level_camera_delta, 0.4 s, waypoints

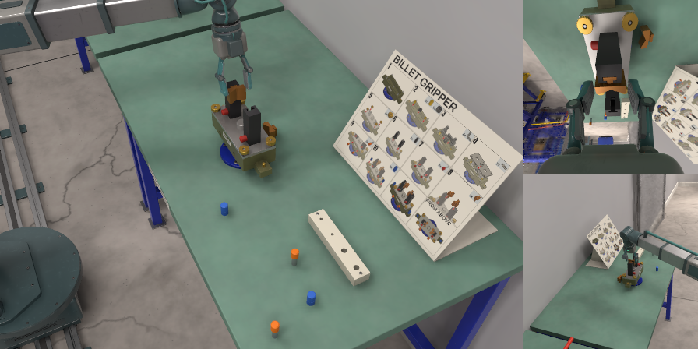R -60 828 1080, 12 96 -24, 91 0 42, 51. Base. Camera 1027, 0 73 69, 100 0 0

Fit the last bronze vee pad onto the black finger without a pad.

R508465503508551490500 B500500500
